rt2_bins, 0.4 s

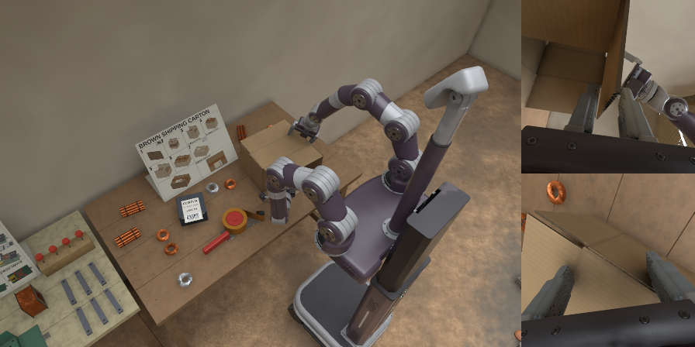R 543 -150 185, 38 -1 -92, -82 -47 -33, 94. L 428 41 189, 61 -79 -1, 1 0 100, 30. Base. Camera -274 808 1494, 47 -41 -78, -67 -75 -1

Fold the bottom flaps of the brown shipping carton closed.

0 128 128 128 128 128 128 0 136 117 128 128 128 128 255 128 128 128
